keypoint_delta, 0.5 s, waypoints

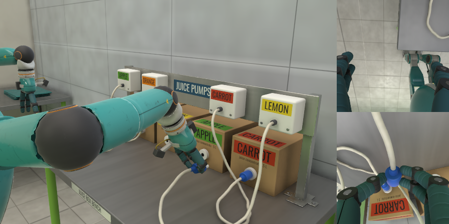R 80 360 748, 40 86 32, -51 -8 86, 19, tips 0 -18 144, 12 20 147, -12 17 146. L -561 329 1168, -1 100 1, 66 1 -75, 126, tips 0 75 145, 12 -74 147, -12 -74 147. Base. Camera 469, 0 27 96, 100 -1 0

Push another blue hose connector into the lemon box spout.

R420501591492498514505502487t500521490i500480492m500483493 L500500500 B500500500
